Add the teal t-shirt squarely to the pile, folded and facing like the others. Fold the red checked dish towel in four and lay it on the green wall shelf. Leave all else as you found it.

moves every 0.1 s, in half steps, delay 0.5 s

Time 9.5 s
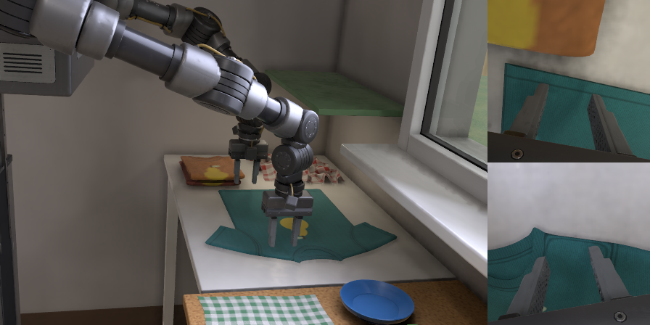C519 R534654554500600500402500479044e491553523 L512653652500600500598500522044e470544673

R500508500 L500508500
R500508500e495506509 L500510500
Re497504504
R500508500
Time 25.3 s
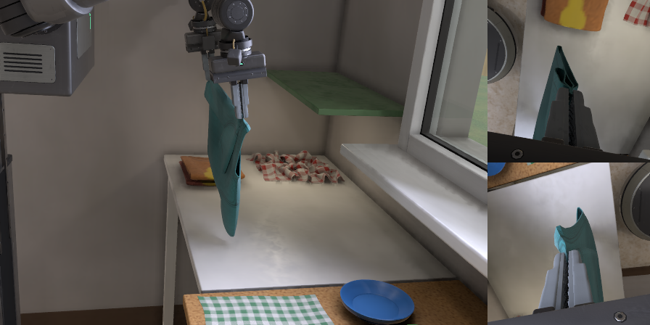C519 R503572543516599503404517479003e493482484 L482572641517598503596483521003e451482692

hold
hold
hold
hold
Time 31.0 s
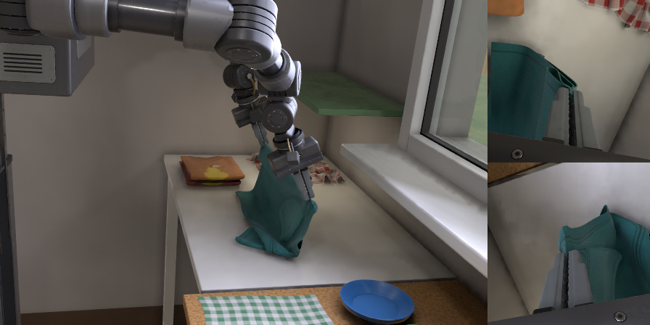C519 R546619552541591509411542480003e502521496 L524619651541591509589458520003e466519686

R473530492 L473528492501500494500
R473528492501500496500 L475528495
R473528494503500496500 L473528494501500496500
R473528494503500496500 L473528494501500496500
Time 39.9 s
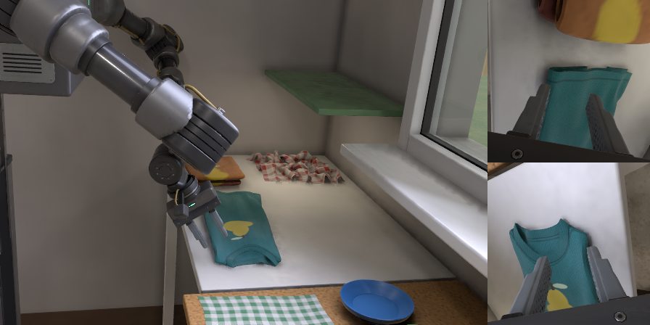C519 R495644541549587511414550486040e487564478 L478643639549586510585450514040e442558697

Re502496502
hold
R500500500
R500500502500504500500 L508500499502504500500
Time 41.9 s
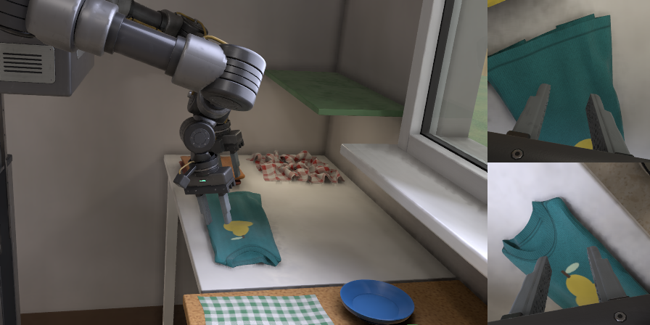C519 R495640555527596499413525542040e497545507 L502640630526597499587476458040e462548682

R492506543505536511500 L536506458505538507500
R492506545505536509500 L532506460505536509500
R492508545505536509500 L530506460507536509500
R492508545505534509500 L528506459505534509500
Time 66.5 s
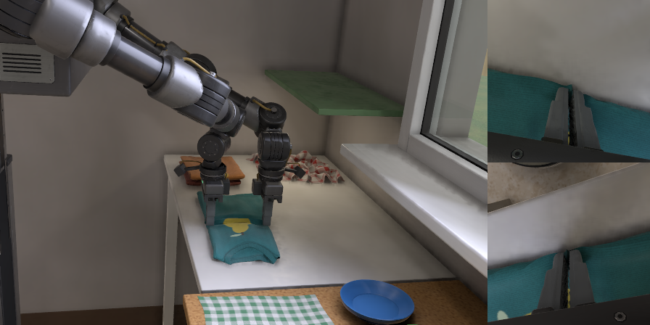C519 R489658590501600500485500599004e482562536 L526658596500600500515500401004e471568622

R502458500 L500458502
R500450502 L500450502
R498450500 L498448502
R500450500 L498450500
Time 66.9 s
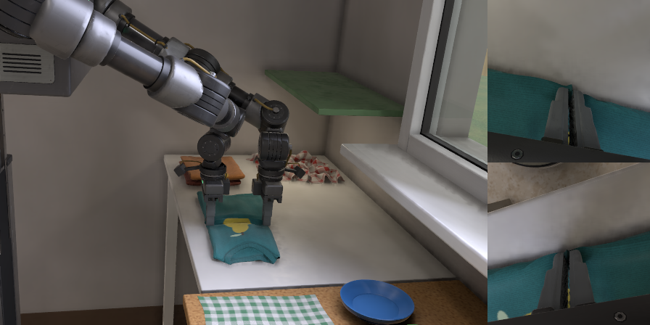C519 R489658590500600500485500599004e482562536 L526658596500600500515500401004e473564619

R501452496 L501452496
R501452492e520468489 L501452492500500502500
R500452488e524456487 L502450488e520460501
R500452488e522458487 L500450484e528440504
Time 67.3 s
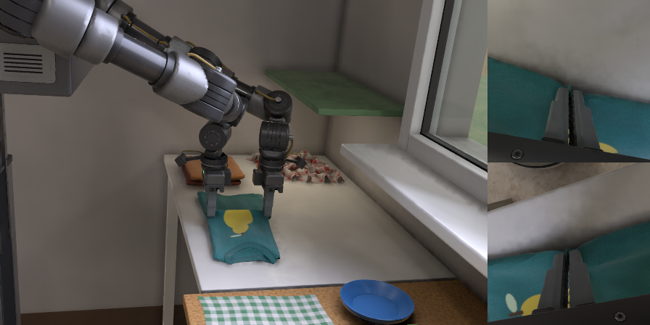C519 R489649590500600500485500599004e485558534 L526649596501600500515500401004e474564625

R500452486500498500500e516470484 L500450488500498500500e529436510
R502450482498494502500e512482484 L499452490498494502500e522444513
R507452477496490499500e514476484 L501452492496490501500e516452516
R508452473494484499500e518460486 L503452494494484501500e513456520
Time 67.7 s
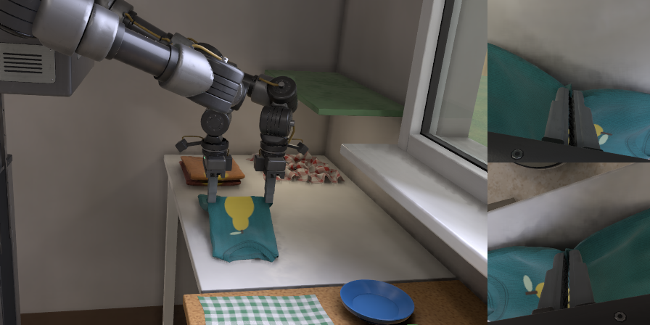C519 R489640589501600500485500599004e488554533 L526640595500600500516500401004e475561627

R509452467494478499500e520444487 L502450498494478499500e510462530
R509452463494472499500e520436485 L498450500494474499500e510462534
R511452465494470499500e518430486 L498452502494472499500e508464533
R512450471494470499500e515428492 L497452506494470499500e505464535
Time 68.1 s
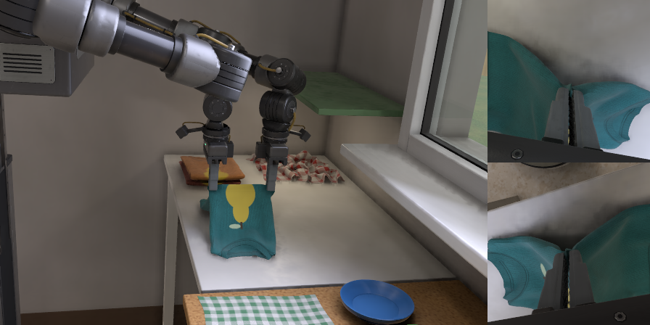C519 R489629585500600499481501598004e492546529 L527629592500600498519498402004e481548629

R513452478494472499500e510426497 L497452510496472499500e501466536
R513452480494474497500e506426499 L496452512496474497500e501466538
R513452480494474497500e504426499 L496450512494474497500e503464537
R513450480494474497500e500424498 L495450509494474497500e499462538
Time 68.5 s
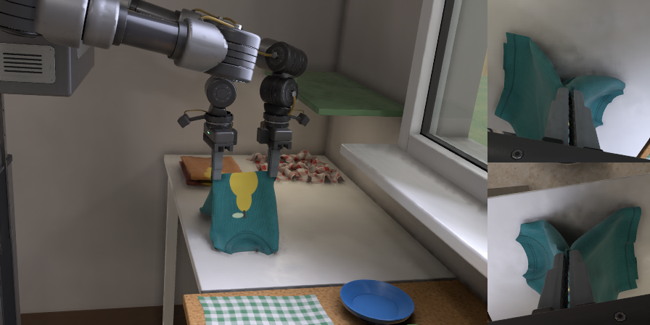C519 R491621579502600496467505594004e496537526 L527621592502600495533495406004e482543634

R513450480494474497500e498424498 L495450507494474497500e502460531
R515450482494474497500e494424497 L493452507496474497500e496458532
R512462485496480497500e494440497 L493462505496480497500e499468524
R507480491e496466499 Le500484512
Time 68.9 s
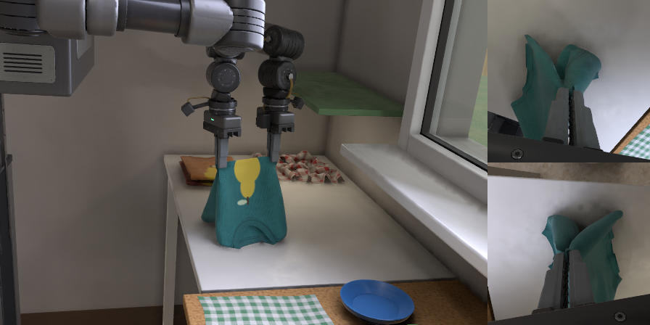C519 R494611574505600492449509586004e498522524 L526611594505600492551491414004e483535641

L500494500
hold
R500500500
hold
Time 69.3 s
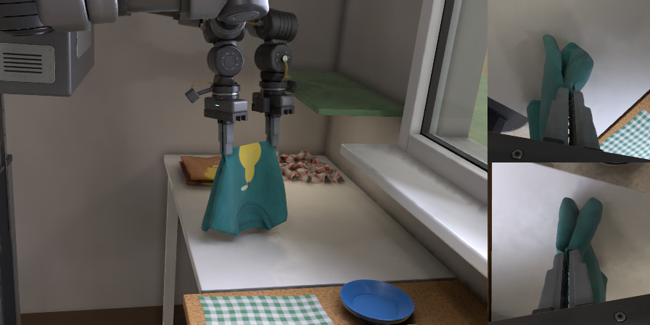C519 R497601571509599490435513575004e498507524 L525601596509599490565487425004e483528648

L498500500
L498500500500498500500
hold
hold
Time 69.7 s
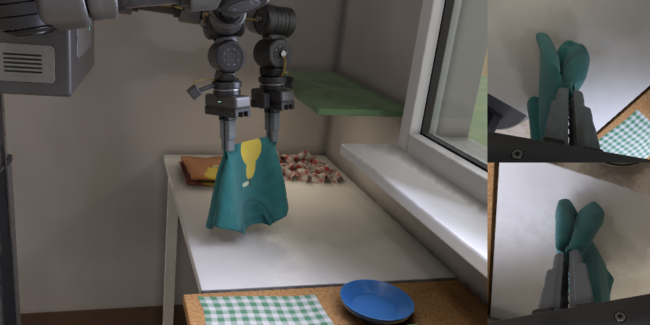C519 R497600570509599490434513574004e497503524 L525600596509599490566486427004e483525650

hold
hold
hold
hold
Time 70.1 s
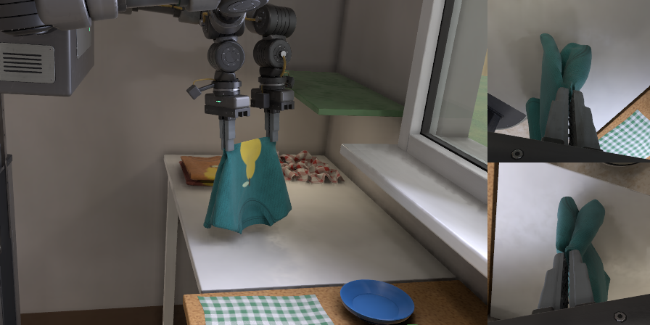C519 R497600570509599490434514574004e497503524 L525600596509599490567486427004e483526650

hold
hold
hold
hold
hold
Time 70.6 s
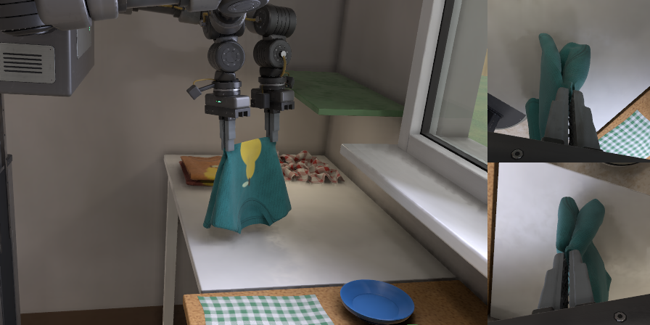C519 R497600570509599490434514574004e497503524 L525600596509599490567486427004e483526650

hold
hold
hold
hold
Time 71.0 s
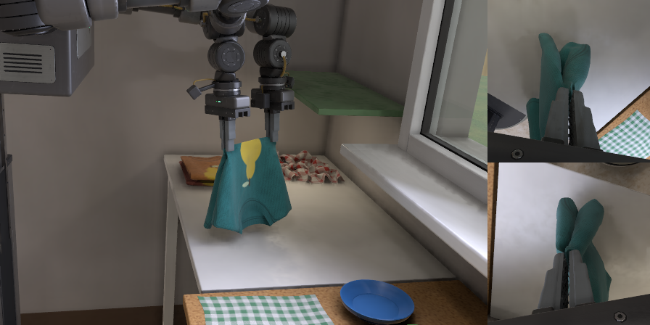C519 R497600570509599490434514574004e497503524 L525600596509599490567486427004e483526650

R500500500500496500500 L498500502500498500500
R499500494500486500500 L487498506500488500500e498492512
R499498490500476500500 L476498511500476500500e495482524
R496496487500470500500 L468496514500470500500e492482529
R491496489500470500500 L462496513500470500500e495480525
R491496489500470498500 L458496512500470500500e495478524
R489498488500470500500 L456498512500470500500e495476522
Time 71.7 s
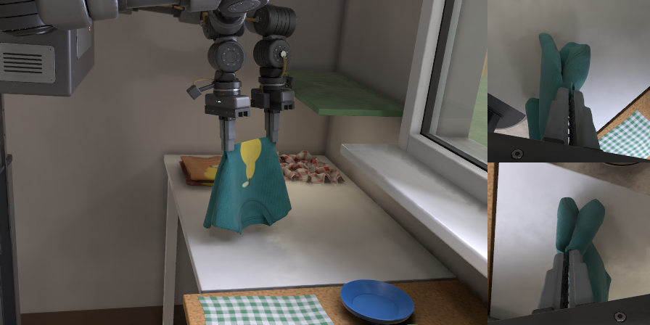C519 R497600570509599490432513572004e497503523 L525600596509599490568486428004e483525651

R489494490500470500500 L456494510500470500500e495472520
R487496492500470500500 L450498509500470502500e496474518
R487496494500470500500 L450496509500472502500e494472513
R487496494498470500500 L448494509500470502500e495464509
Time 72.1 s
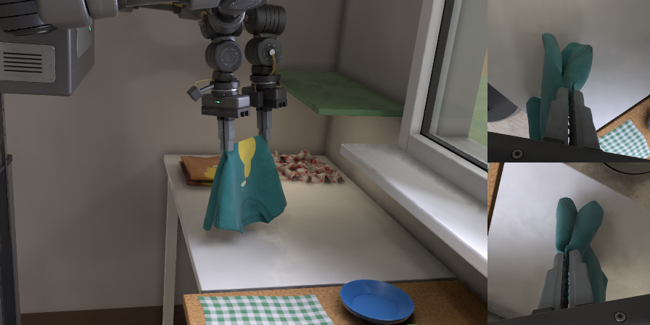C519 R496599568511599492421513560004e497501521 L519599598511599491579486441004e482522655

R485496494500470500500 L448496509500470500500e497466504
R486494496500470500500 L449494505500470500500e498466500
R488494496500472500500 L451494503500470500500e499462494
R486500496500472500500 L449498503500470502500e499466490
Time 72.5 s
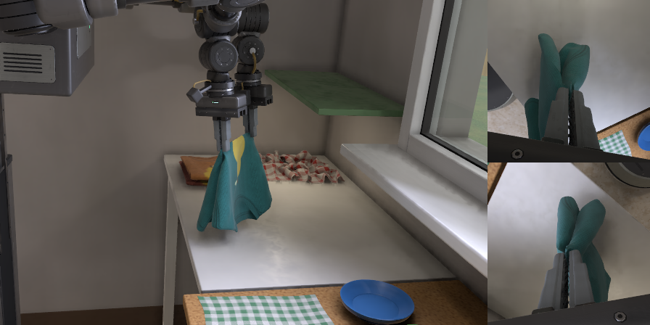C519 R494599566513599495410514542004e498500519 L510599600513599494590486458004e480517659

R492494499500470500500 L451494503500470502500e500462486
R492496501500470500500 L451496501500470502500e501462480
R494496501500470500500 L453496502500470502500
R494496501500470500500 L456496500500470500500
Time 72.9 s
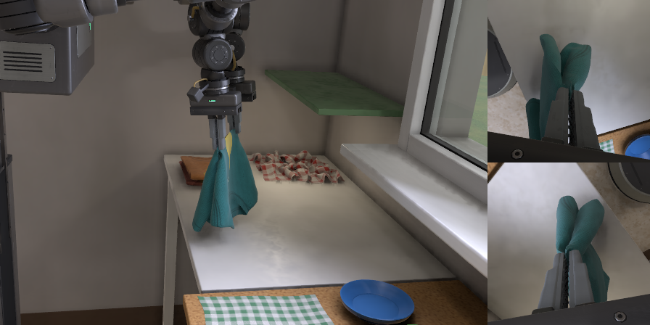C519 R492598565514599497403514522004e498498517 L500598602514599496596485478004e480510661

R498496502500470500500 L460498499502472500500e505482475
R503500505500472500500 L468500498502474500500e505470466
R517510506500482498500 L494508501500482498500e503484480
R531520506501494494500 L521520507501492496500e503508496
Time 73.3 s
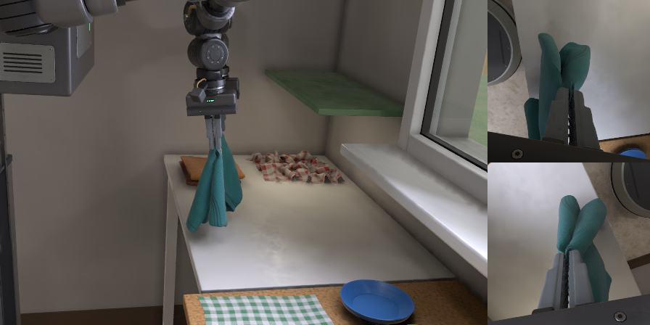C519 R490597565514599500401514500004e498497516 L489597603514599500599486501004e480502657

R541528510501500492500 L539528509501498494500
R543532510501500492500 L543532512503500494500
R543536510503500492500 L541536512501500492500
R539538507503500492500 L539538509501500492500
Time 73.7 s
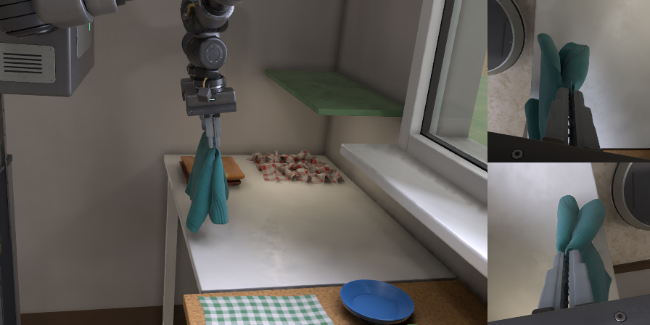C519 R490597565514599503403514480004e498497515 L482597603515599503597485520004e480498652

R539542507503500490500 L539542507501500490500e503546508
R539542509501500490500 L541542508501500490500e503548505
R541542510501500492500 L541544510501500492500
R541540512501500492500 L541542512503500492500
